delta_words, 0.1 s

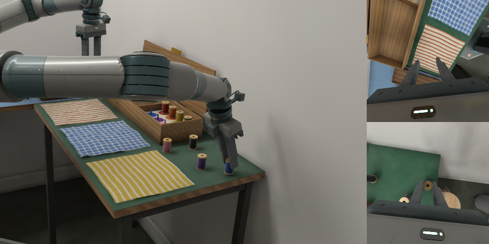R 194 578 1143, 29 94 18, 52 0 -85, 28. L -339 427 1622, 0 100 0, -48 0 -88, 54. Base. Camera 1382, 3 37 93, 100 -8 0

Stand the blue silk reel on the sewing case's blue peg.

R left 1 up 22 close 3 L right 0 B500500500
